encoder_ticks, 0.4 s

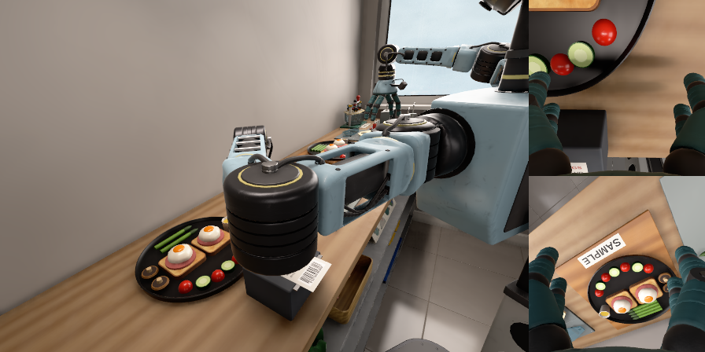R joints 117 31 -106 65 -69 99 122, 564 -216 219, 0 0 -100, 0 100 0, 112, tips 19 -66 131, 19 66 131, -19 66 131, -19 -66 131. L joints 86 113 -86 132 -89 90 -39, 287 430 61, 0 1 -100, 52 -85 -1, 112, tips 18 73 127, 19 -72 127, -19 -72 127, -19 72 127. Torso joints 650. Base. Camera -210 573 418, 87 -30 -39, -35 -93 -8
3381,2400,842,2787,1268,3169,3440,112,19,-66,131,19,66,131,-19,66,131,-19,-66,131,3031,3334,1067,3550,1034,3067,1599,112,18,73,127,19,-72,127,-19,-72,127,-19,72,127,650,0,0,2048

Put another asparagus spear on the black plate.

3381,2401,842,2788,1268,3170,3440,112,19,-66,131,19,66,131,-19,66,131,-19,-66,131,3007,3104,1099,3597,1035,3074,1869,112,18,73,127,19,-74,127,-19,-73,127,-19,73,127,650,0,0,2048
